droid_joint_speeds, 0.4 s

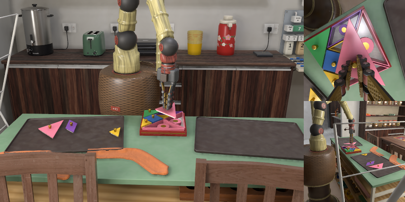R joints -47 14 27 102 -1 37 56, 385 377 117, 0 -1 -100, 13 99 -1, 11. Torso joints 215. Base. Camera 1719 811 675, -87 -33 -36, -36 93 0

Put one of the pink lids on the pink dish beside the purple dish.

[-0.16, 0.13, 0.04, -0.08, 0.00, -0.09, 0.16, 1.00, 0.000, 0.000, 0.000, 0.000]
